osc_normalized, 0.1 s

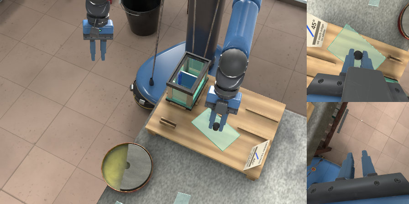R 517 -140 181, 37 6 -93, 60 -77 19, 22. L 552 316 147, 36 7 -93, 19 -98 0, 20. Base. Camera 1060 408 1091, -44 -27 -85, -49 87 -3

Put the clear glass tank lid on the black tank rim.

[0.000, 0.000, 0.000, 0.000, 0.000, 0.000, 0.53, -0.029, -0.035, 0.063, 0.001, -0.001, -0.113, 1.00, 0.000, 0.000, 0.000]
